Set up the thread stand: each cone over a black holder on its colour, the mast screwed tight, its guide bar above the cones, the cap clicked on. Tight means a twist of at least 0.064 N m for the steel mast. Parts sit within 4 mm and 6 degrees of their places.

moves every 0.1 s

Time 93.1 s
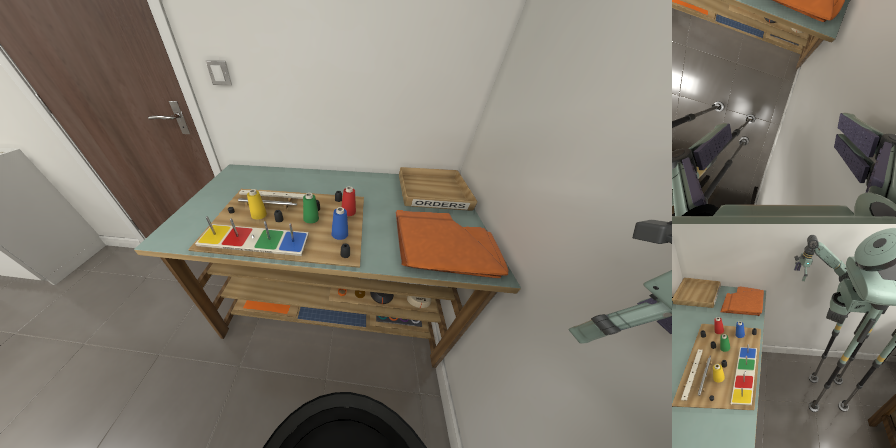C540 R598577286501599515599496516120e580568204

hold
B505501500
B516504500
B531507500
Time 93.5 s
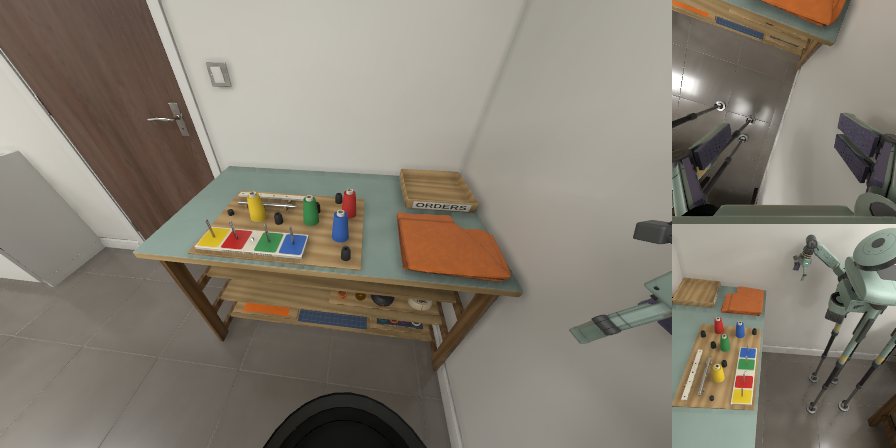C540 R598577286501599515599496516120e580568203

B544510500
B552512500
B554512500
B551511500
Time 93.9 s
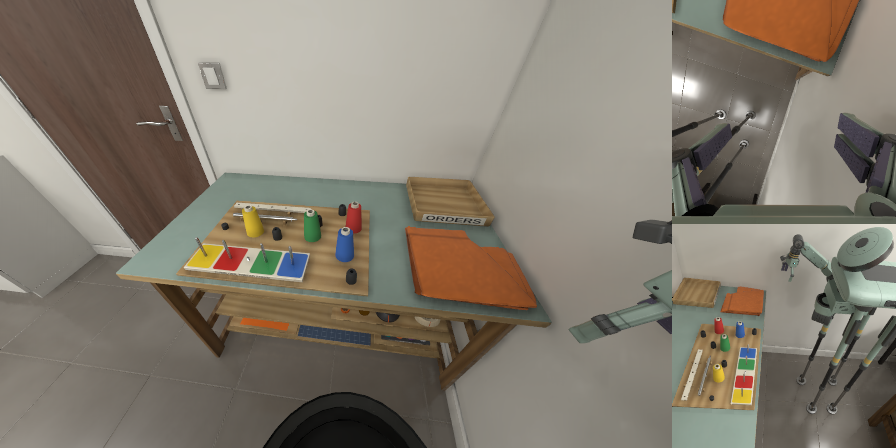C540 R598577286501599515599496516120e581568201

B544510499
B530507499
B514503500
hold
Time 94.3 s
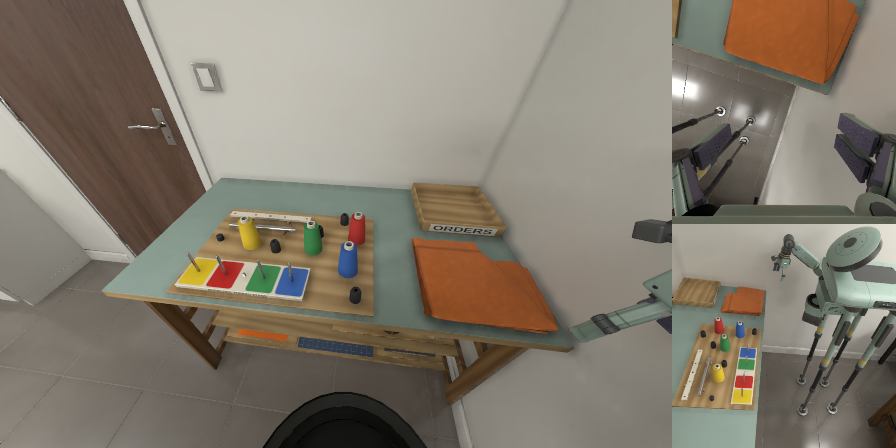C540 R598577286501599514599496517120e580567204

hold
hold
hold
hold
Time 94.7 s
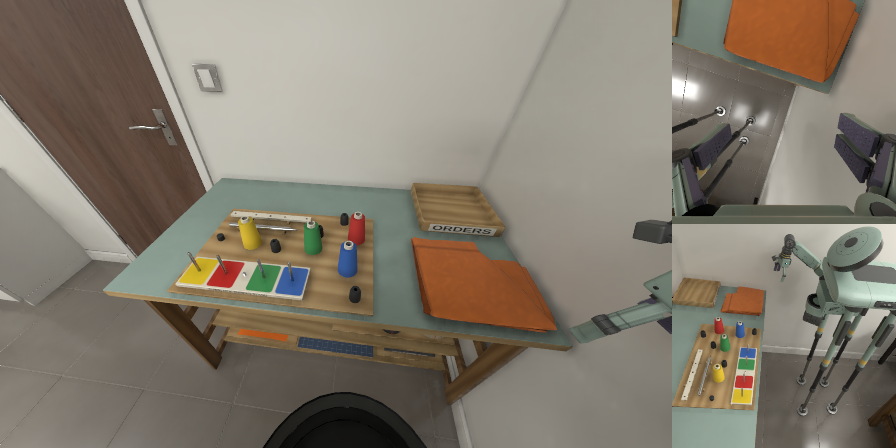C540 R598577286501599515599496516120e580567204

R485500508501497501460e497489498
R469500517503493503460e493479494
R463501520505489505460e492479494
R463503520506485506460e496490497
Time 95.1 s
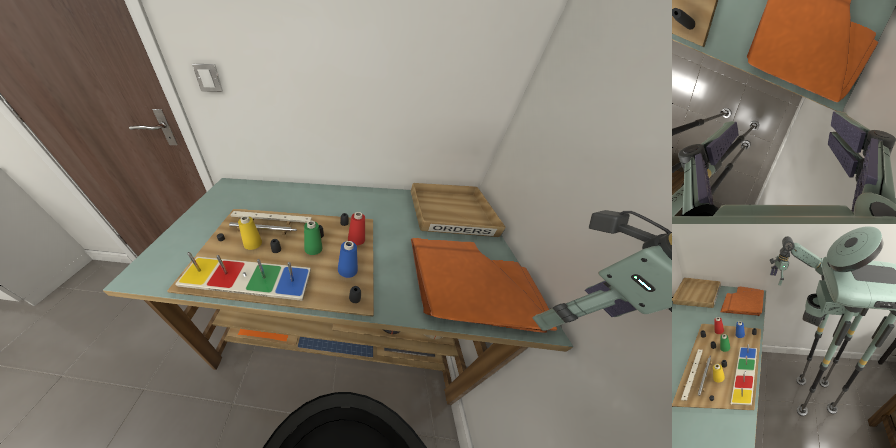C540 R586577293495598519596500528104e578561202

R464505520507484507460e499495501
R464505520507483508460e499494501
R464505519507483508460e503502505
R464506520507483508466e509513511
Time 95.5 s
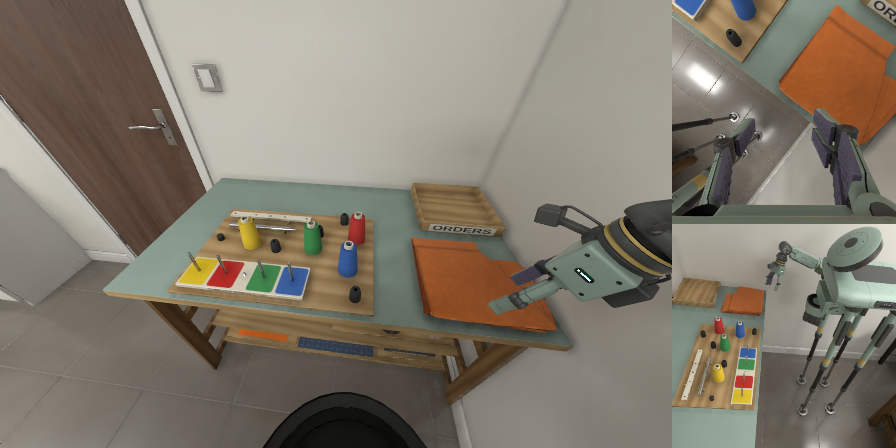C540 R571580301479594525586505552068e578559203

R464506520507483508500
R464506519507483507500
R464506519507484507500
R465507519507484507500
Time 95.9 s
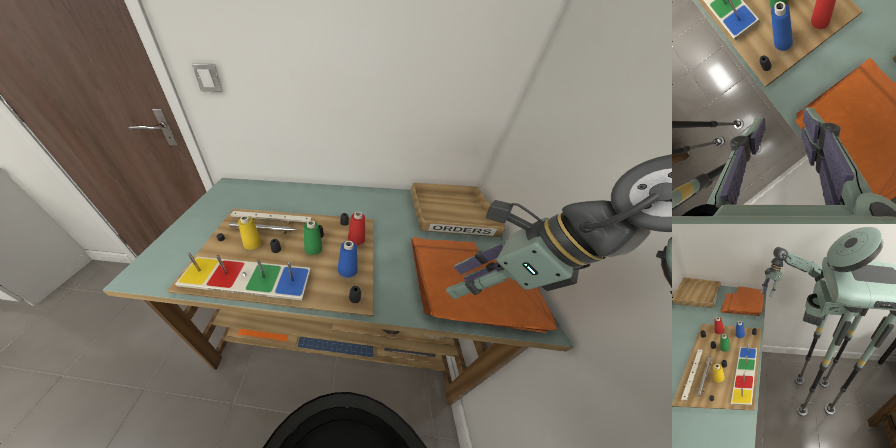C540 R555582310463589527569507572048e584567211

R465507519507484508500
R465507519507483508500
R466506519507484507500
R464507519507484507500e508519530
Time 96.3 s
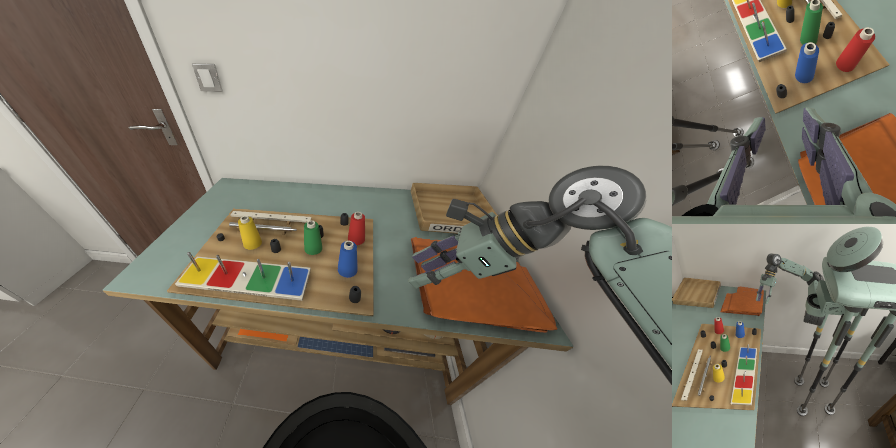C540 R540585318447581525549505587048e588576223

R462508519507484507500e506516532
R460509521506484507500
R458510523505487505500
R458512523504491504500
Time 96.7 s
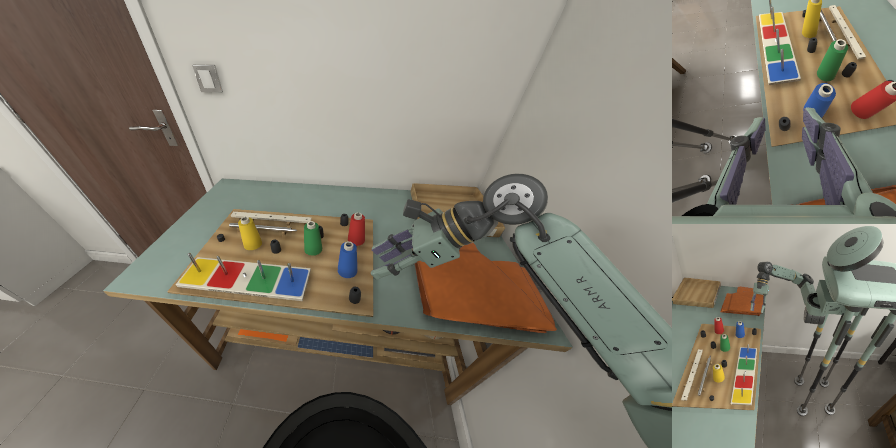C540 R522590328436574518528501596048e591584239

R464511519
R474510514501499501500
R487506508
hold
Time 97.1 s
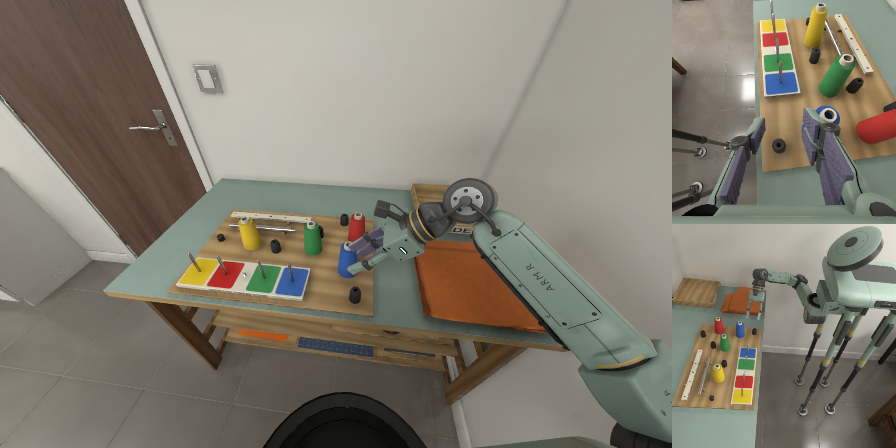C540 R513594333434573517526500597048e591585249

hold
hold
hold
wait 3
R500500499
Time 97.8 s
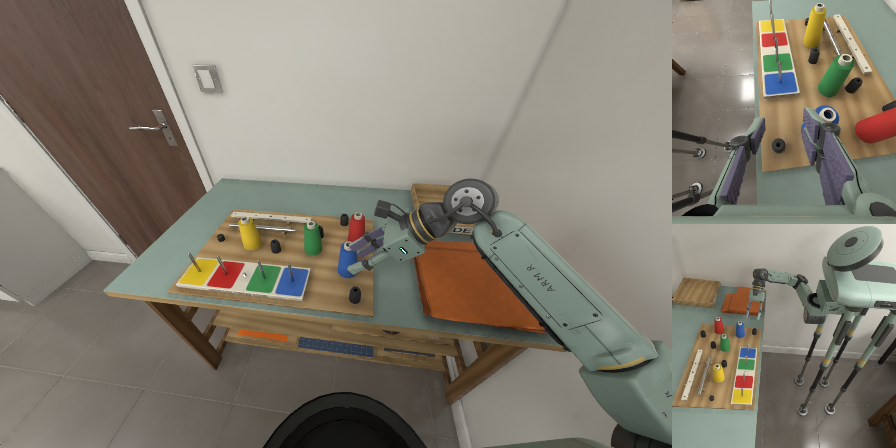C540 R513594333434573518526500596048e591585249

hold
hold
hold
R500507498500505500500
R499514496500510499500
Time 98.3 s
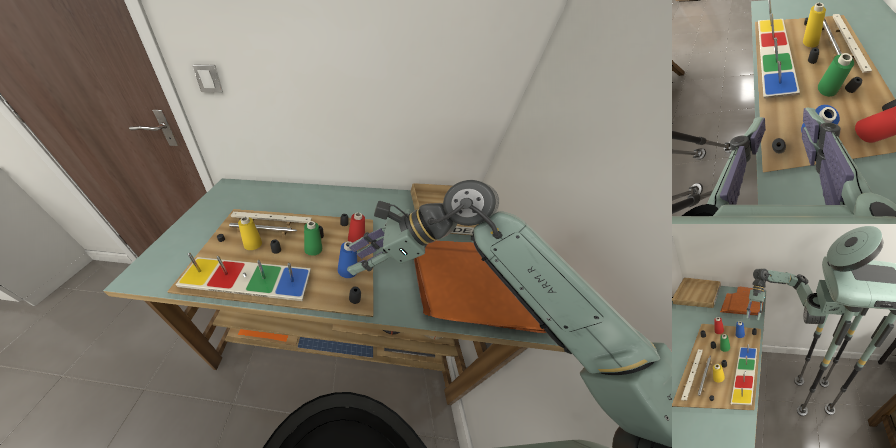C540 R513595333435573520529500596048e591586247

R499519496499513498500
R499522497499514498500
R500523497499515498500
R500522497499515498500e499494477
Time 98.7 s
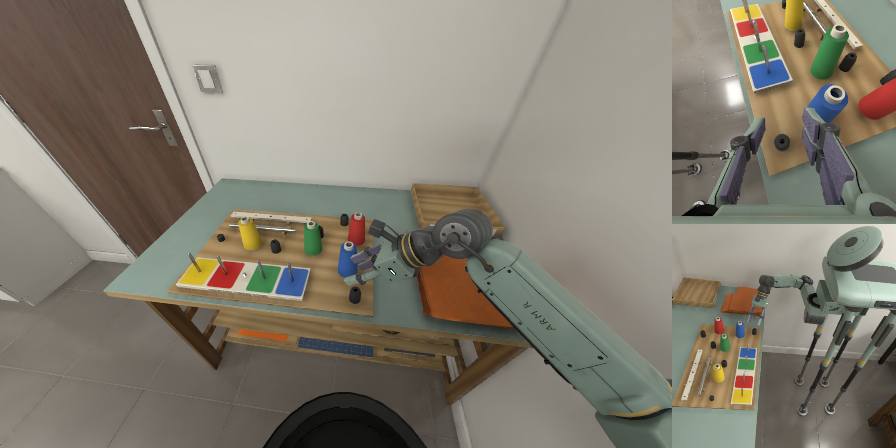C540 R512604331442575531548500588048e591586237

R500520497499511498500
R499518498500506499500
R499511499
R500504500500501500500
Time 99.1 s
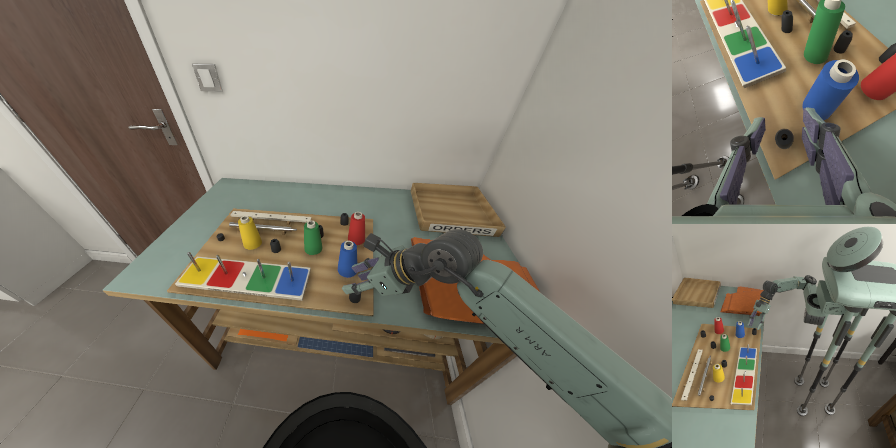C540 R512611330447576537558500582048e590585232

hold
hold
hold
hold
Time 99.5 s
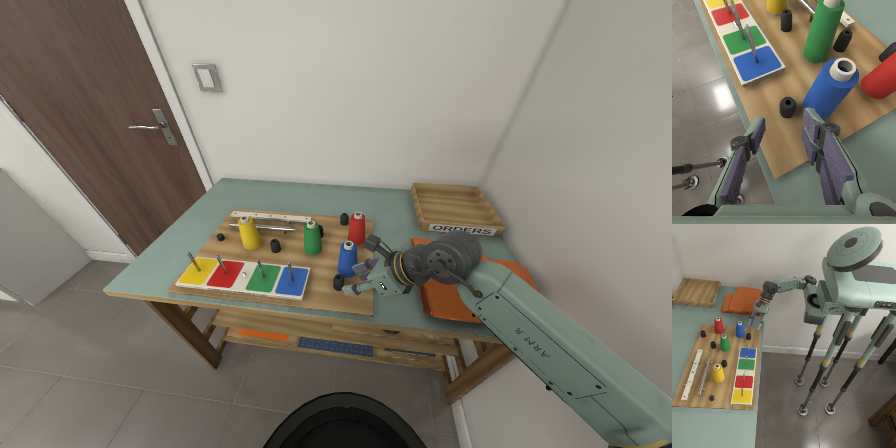C540 R512611330447576537558500581048e590585232

R501511500
R501523500
R500526500
R500522499
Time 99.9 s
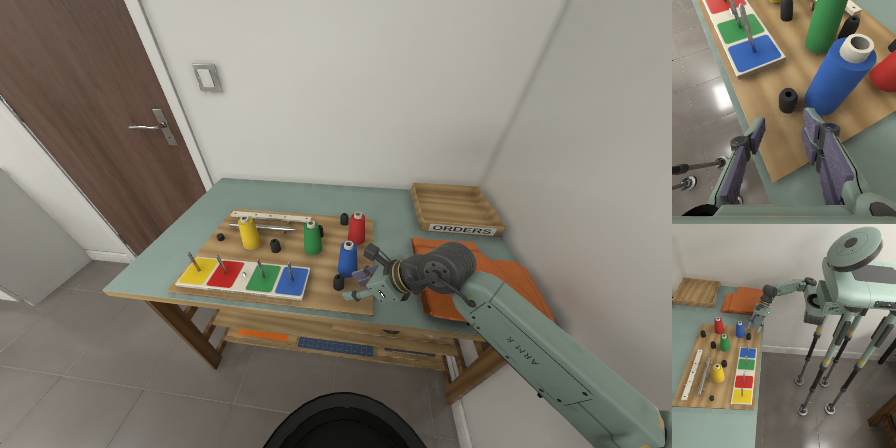C540 R512619330447576537558500582048e589589231

R500514499
R500505500500500499500
hold
R500499500500500500477
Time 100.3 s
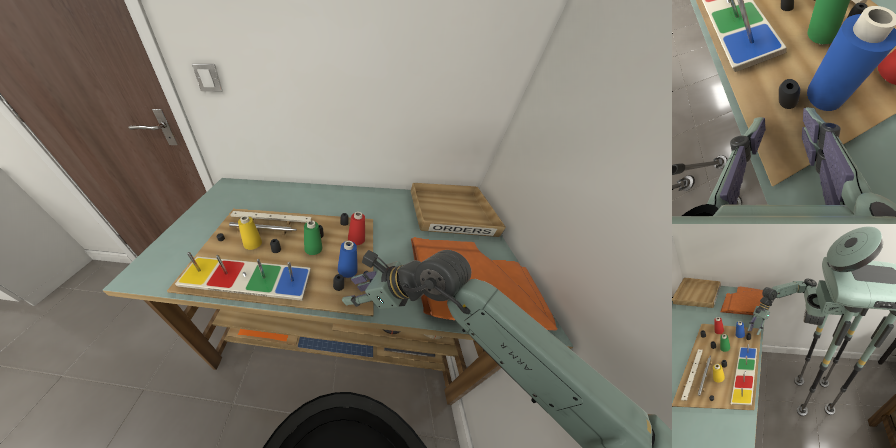C540 R512622330448577537558500582048e589591230

hold
hold
hold
hold
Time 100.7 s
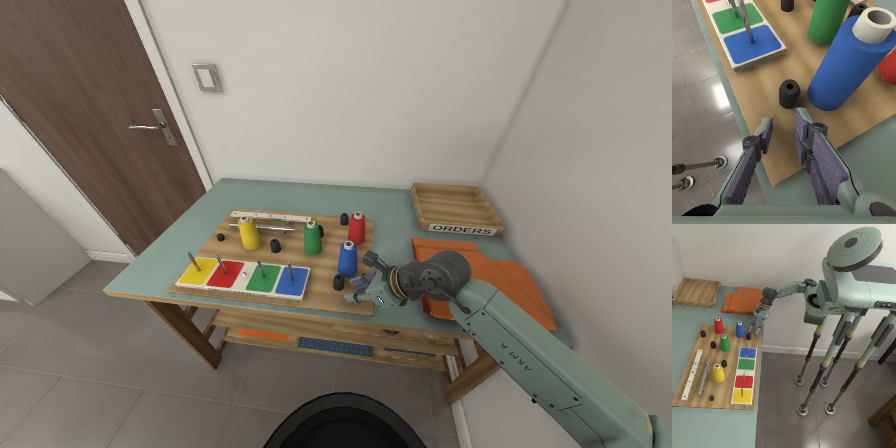C540 R512622330447576537558500582025e589591230

hold
hold
hold
R500496500496503495500
R501493501493506490523
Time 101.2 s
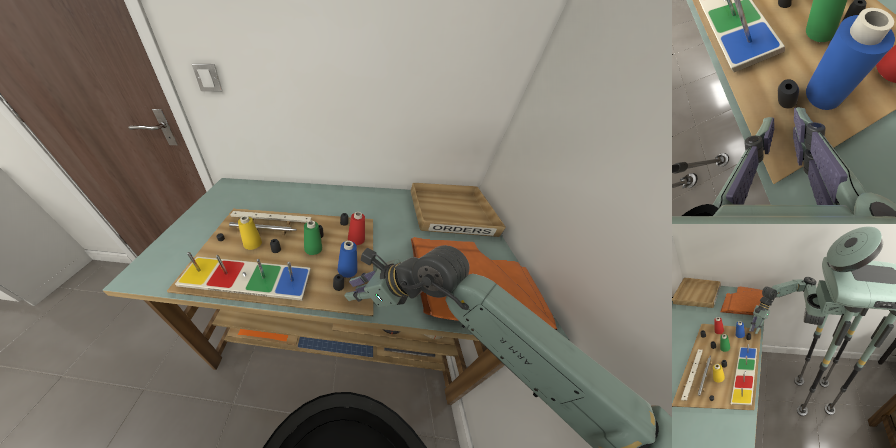C540 R512621330452580536560500580025e590588232

R500493501491509488500
R500494500490510489500
R500494500490512489500
R500495501490513490500
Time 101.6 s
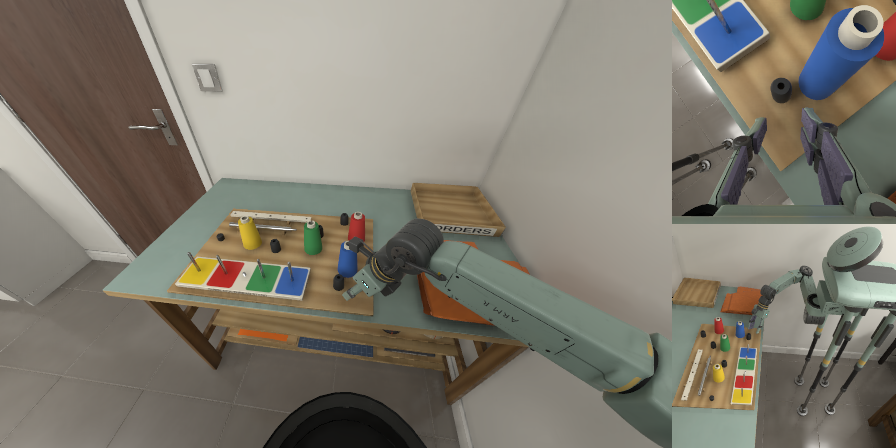C540 R513618331472592529573500569047e590568244

R499495501491514491500
R499495501491515493500
R499495501492516494500
R498495501492516495500
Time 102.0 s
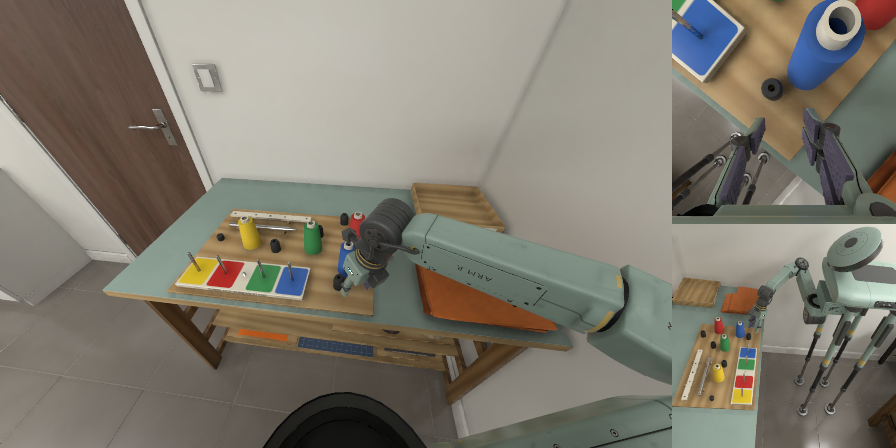C540 R512616331488597521586499550048e586552256

R497495501493517497500e494492523
R498495502494518498500e496500522
R498496503496518498500e496499519
R497496503497519498500e496502519
